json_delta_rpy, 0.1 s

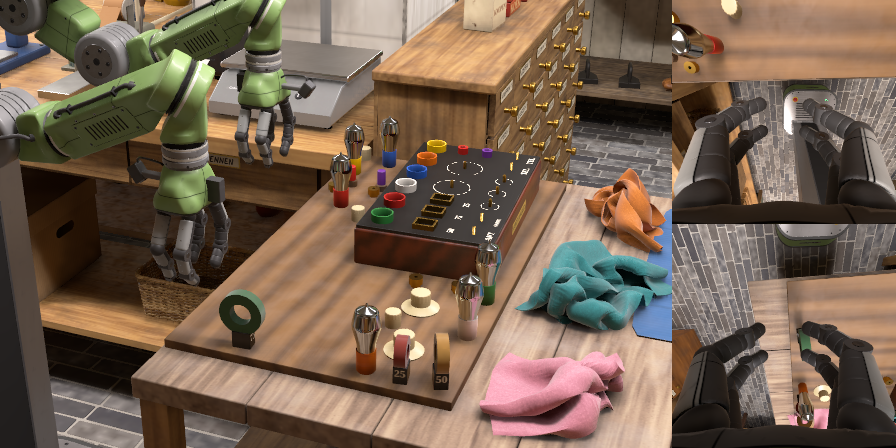R 502 -181 152, 0 0 -100, 0 100 0, 40, tips 18 -28 146, 18 28 146, -18 28 146, -18 -28 146. L 400 224 153, 0 0 -100, 0 -100 0, 40, tips 18 28 147, 18 -27 147, -18 -27 147, -18 27 147. Base. Camera 1217 -1267 821, -38 82 -43, 91 42 0

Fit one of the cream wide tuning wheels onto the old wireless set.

{"right": {"grip": 0.32}, "left": {"grip": 0.32}, "base": {"forward": 16.0, "left": -23.8, "turn_left": 0.3}}
